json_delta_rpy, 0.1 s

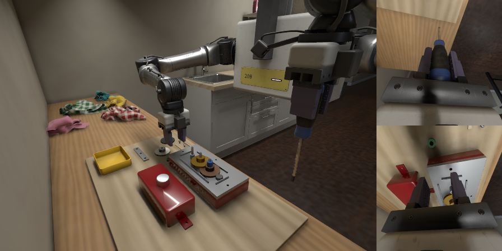R 452 -76 119, 0 0 -100, -100 3 0, 42. L 407 302 317, 0 0 -100, -100 3 0, 29. Base. Camera 761 436 427, -53 -75 -40, -80 59 -3

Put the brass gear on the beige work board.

{"right": {"position": {"x": -4.9, "y": 21.7, "z": 5.0}}, "left": {"grip": 0.00}}
